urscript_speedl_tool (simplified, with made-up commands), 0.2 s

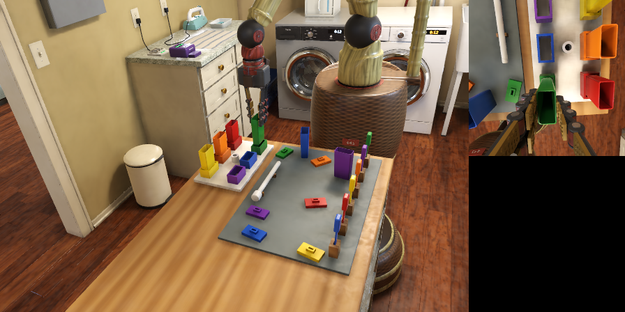R 21 565 1140, 0 100 -1, -89 0 46, 25. Base. Camera 708, -5 53 85, 100 10 0

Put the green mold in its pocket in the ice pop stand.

speedl(in_tool([0.000, 0.006, 0.010, 0.00, 0.00, 0.00]), a=5)
rq_move(217)
set_base([0.000, 0.000, 0.00])
